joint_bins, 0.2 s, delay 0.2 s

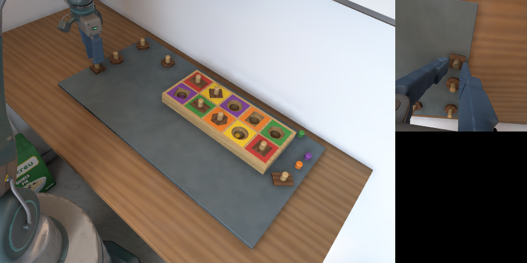R joints -26 31 91 0 58 48, 558 253 64, -1 0 -100, 38 92 0, 26. Torso joints 27. Base. Camera 17 -361 659, 58 24 -78, 48 -88 9

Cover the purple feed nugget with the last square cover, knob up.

128 129 130 128 125 128 74 128 128 128 128
